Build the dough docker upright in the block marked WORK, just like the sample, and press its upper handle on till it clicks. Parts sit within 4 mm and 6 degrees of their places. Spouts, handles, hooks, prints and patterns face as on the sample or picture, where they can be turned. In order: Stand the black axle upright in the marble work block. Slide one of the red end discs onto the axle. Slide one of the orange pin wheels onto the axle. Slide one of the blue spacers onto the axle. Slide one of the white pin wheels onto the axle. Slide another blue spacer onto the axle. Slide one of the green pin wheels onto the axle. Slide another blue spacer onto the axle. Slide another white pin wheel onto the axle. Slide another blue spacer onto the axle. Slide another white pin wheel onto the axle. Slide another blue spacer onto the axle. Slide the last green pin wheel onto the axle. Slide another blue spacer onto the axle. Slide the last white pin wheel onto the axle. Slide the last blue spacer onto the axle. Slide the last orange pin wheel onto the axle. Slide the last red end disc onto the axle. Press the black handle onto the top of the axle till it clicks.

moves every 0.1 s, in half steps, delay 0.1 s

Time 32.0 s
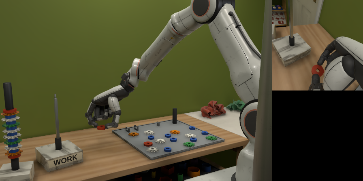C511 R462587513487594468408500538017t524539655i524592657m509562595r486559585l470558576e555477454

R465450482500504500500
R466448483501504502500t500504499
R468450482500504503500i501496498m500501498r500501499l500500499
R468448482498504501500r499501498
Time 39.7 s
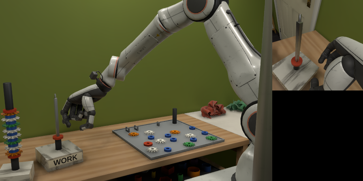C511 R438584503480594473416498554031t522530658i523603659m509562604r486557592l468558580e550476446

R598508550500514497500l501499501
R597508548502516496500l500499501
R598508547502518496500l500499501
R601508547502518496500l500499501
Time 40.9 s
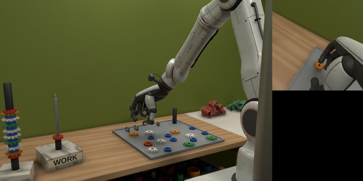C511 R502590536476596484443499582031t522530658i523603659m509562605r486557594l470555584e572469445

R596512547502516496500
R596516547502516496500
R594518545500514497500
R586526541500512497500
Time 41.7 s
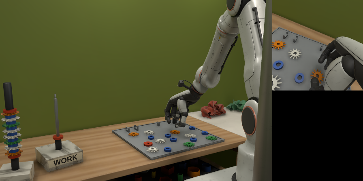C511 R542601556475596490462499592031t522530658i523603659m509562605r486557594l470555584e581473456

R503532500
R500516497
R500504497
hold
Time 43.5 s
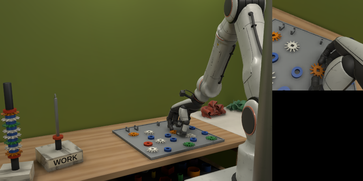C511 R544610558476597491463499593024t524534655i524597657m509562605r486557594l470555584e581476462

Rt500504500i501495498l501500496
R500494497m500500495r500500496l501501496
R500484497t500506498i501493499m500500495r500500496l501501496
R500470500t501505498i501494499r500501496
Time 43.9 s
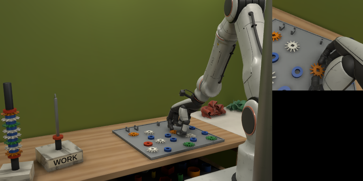C511 R544610557476597491463500593023t524535655i524596656m509562601r486557590l470556580e581476461

R502462499t500503498i500497499m500500496r500501496l500501497
R502466499t500502499i500497499m500500496r500501496l500501497
R500474497m500501497r500501497
R499486498m500501499r500502499
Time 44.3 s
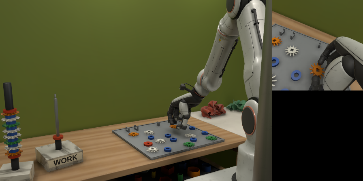C511 R544603557476597491463499593022t523535655i524595656m509562595r486558585l470558576e581474457

Rm500500501l500500501
hold
hold
R491484492
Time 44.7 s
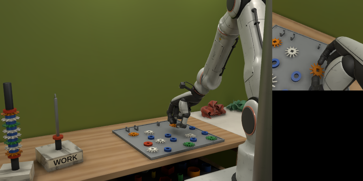C511 R544601557476597491463500593022t523535655i524595656m509562594r486560584l469558576e581473457

R478470485l501500500
R463460476t500503499
R451458467502500499500t500504499m500501499r499500499l501500499
R437456458
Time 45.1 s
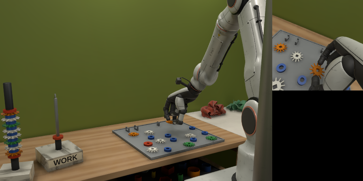C511 R538595554476597491463499593022t523535655i524595656m509562594r486560584l470558576e580471452

R426454454500500497500i501496499
R420452451l500500501
R416450449502498499500m500499501r500500501
R417452446502498499500m500499502
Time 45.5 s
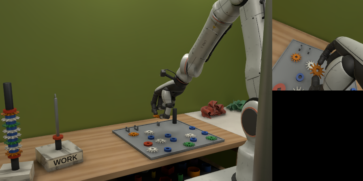C511 R521585544478597492463499593023t523535655i524595656m509563594r485559583l469558576e577466440

R415452447500500497500r500500501l501499501
R415452447
R414452446500500500500
R415454447502498499500
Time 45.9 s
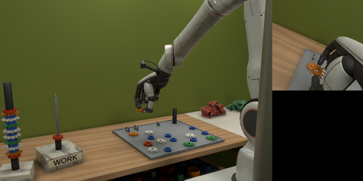C511 R502575532480598493463498593022t523535655i524595657m509562595r486559585l469557577e576464430

R413454449500498497500
R415456447500500497500
R415454447
R414454446502500499500
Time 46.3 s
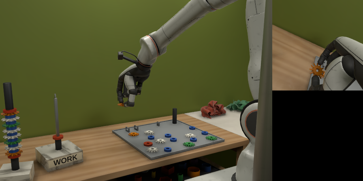C511 R483565521482598495462498593022t523535655i524595657m509562596r486559585l469557577e575463424

R415456447500498497500
R415458447
R416458449500500500500
R415458447502500499500
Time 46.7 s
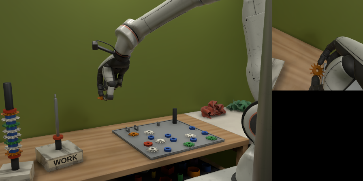C511 R464556509484599495462498593022t523535655i524595657m509562596r486559585l469557577e571463424

R418460448
R420462451500498500500
R427468456
R437476463500498500500
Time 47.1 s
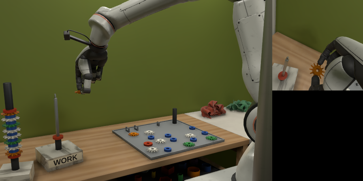C511 R445547498485599497462498592022t523535655i524595657m509562596r486559585l469557577e563465424

R450484468
R463490479
R473496485498500501500
R485498491
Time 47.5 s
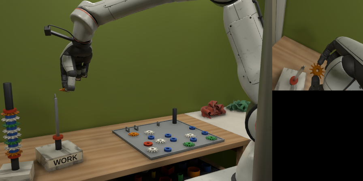C511 R435545492486599497462498592022t523535655i524595657m509562596r486559585l469557577e556467425

hold
R504498499t500503499i500497499m500500499r500500499l501501499
hold
R502498499
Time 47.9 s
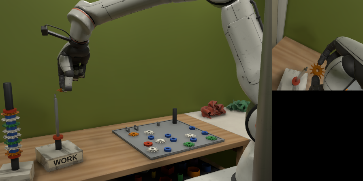C511 R433545491486599496462498592022t523535655i524595656m509562595r486559585l469557577e554468426

R492498496501502502500
R483498491503504500500
R474498487
R474498487503502500500m500501499r500500499
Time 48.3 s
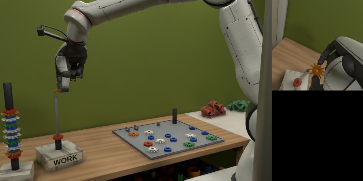C511 R431545490485599497463497593022t523535655i524595656m509562595r486559584l470558576e552469426

R481500489m500501498l500500499
R489504493m500500499
R498506497
R502510499l501500500
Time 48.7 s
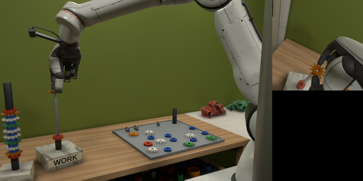C511 R426546488486599498464496593023t523535655i524595656m509563593r486559583l469558575e549470426

R503514498
R503514498
R502514499
R503512500
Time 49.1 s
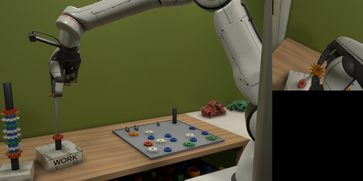C511 R426549488485599498464496593023t523535655i524595656m509563593r486559583l469558575e548470426

R504512502
R504510502
R503506500
hold
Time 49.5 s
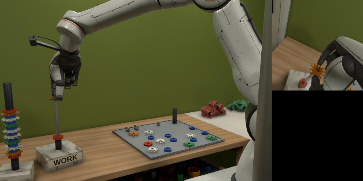C511 R426552489486599498464496593023t523535655i524595656m509563593r486559583l469558575e548471426

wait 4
R504496499
hold
hold
R503498500
hold
R503506500498500501500
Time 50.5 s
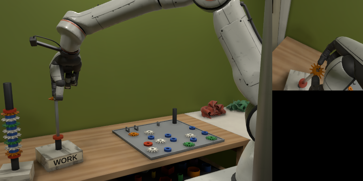C511 R426552489485599498464496593023t523535655i524595656m509563593r486559583l469558575e548471426

R504520499498500504500
R504536499496500508500
R506548501496500514500
R504560502494500518500
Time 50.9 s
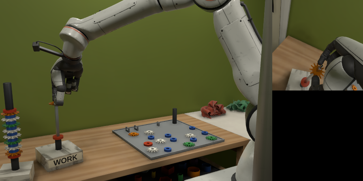C511 R426558488481598496464497593023t523535655i524595656m509563593r486559583l469558575e548471426

R506572501492502522500
R507578499492502519500
R506576498494500512500
R504564499m500500501l500500501
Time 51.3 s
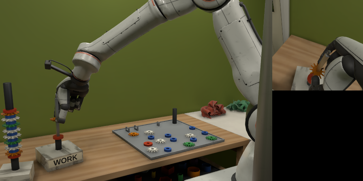C511 R426574489469595491465497594023t523535655i524595656m509563593r486559583l469558575e548471428

R504556499500500503500r500500501
R502544499m500500502
R502528499r500500501l501500501
R503518498
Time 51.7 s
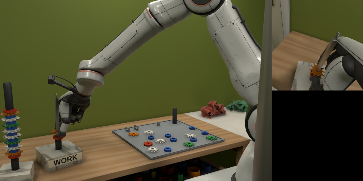C511 R425585489467594490464497593022t523535655i524595656m509563595r486559584l469558576e544473430

hold
hold
Rr500500501
hold
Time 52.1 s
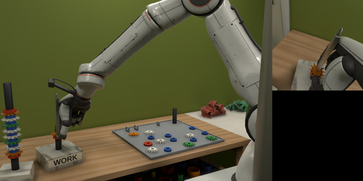C511 R426586488467594491464497593022t523535655i524595656m509563595r486559585l469558577e543474431

hold
hold
hold
Rm500500501
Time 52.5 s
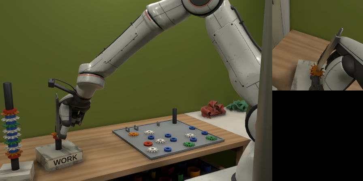C511 R426586488467594491465497593022t523535655i524595656m509563595r486559585l470558577e543474431

R501496502t500502500i500499500m500499503r500499502l501499502
R501494502t500499501i499503501m500499506r500500503l500499502
R503492500t500496501i499507501m500500508r499501505l500499502
R511486501t500496501i499507501m500500507r499501504l500499502
R521482507t500497501r500500503l500500502
